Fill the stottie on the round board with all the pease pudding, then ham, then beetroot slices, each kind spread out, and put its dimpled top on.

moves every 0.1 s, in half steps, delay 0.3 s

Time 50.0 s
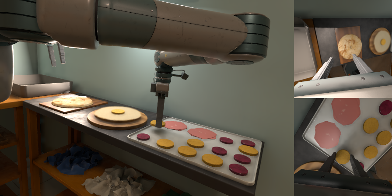C513 R519571437500600500492500400059e553489360 L376525529523596486581473449080e299466480

R482482509501498498500e497488521
R462466524501496498500
R431456542500492500500
R409458556500490500500
R393470566500488500500
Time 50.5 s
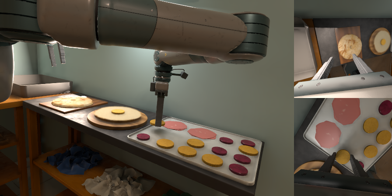C513 R518569438500600500493500400059e553489361 L376525529523596486581473449080e299466480

R388484570500486500500e458494619
R385494571500486500500e450496622
R385498571500486500500e442498619
R385498571502486501500e434500617
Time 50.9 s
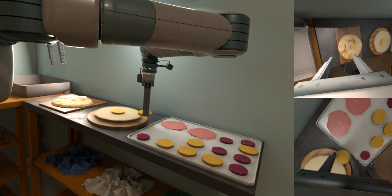C513 R502563448500600500499500400059e550486374 L376526529523596486581473449080e299466480

R386498569502486501500
R386496569502486501500
R388498570502488501500
R395508565502488501500
